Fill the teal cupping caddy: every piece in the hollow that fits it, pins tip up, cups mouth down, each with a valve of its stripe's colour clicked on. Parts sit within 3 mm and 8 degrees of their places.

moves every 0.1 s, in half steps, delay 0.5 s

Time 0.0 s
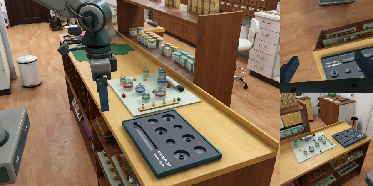C527 R475592425499600500478500598110e394503439

hold
B500500504
B500500516
B500500533
R499500503 B500500548
B500500559
R501500502 B500500567
B500500571
B500500572
B500500568
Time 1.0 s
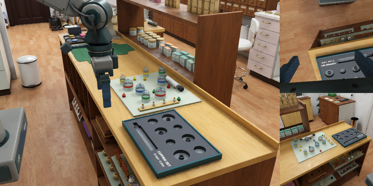C527 R475592435499600500470500595110e393503443

B500500561
B500500550
B500500537
B500500521
R501500497 B502500507
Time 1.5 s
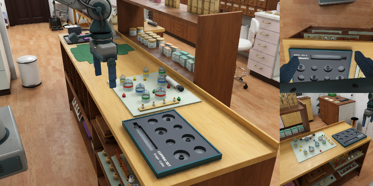C527 R471592466499600500446500584110e390503452

B511500501
B526500503
R503502503 B540500507
B550500510
B557501512
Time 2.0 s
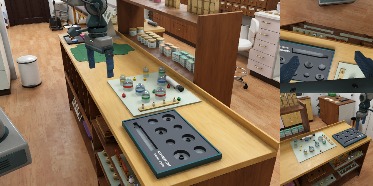C527 R467592480500600500437500577110e388503456

B559501513
B556501511
B549500508
B539500507
B525500505
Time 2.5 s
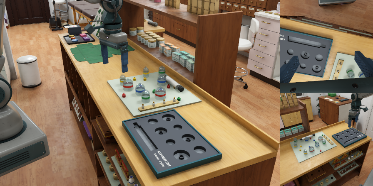C527 R480592493500600500435500576110e400503466

B511500502
B504500491
B506500474
B512500456
R504502500 B517499442
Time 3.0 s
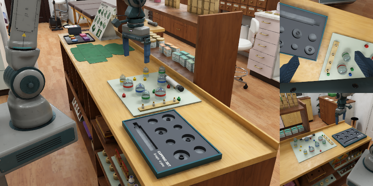C527 R499593516499600499432500574110e422503487

B520499434
R501500497 B520499432
B520499435
B518499442
B514499454
